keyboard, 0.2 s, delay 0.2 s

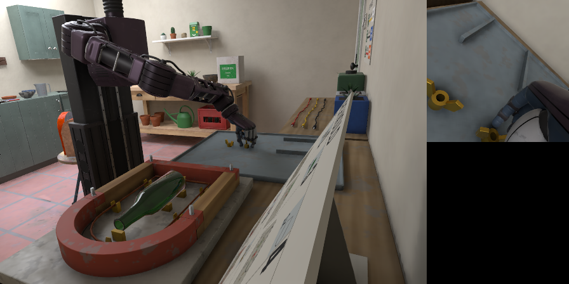R 101 300 933, 0 100 0, 88 0 -47, 16, tips 13 19 104, 13 59 106, 6 37 62, -9 34 55, -18 33 50. Base. Camera 321, -2 29 96, 100 6 0

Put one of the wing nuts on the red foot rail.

> x8 thumb 0 2 0 index 0 -3 0 middle 0 0 1
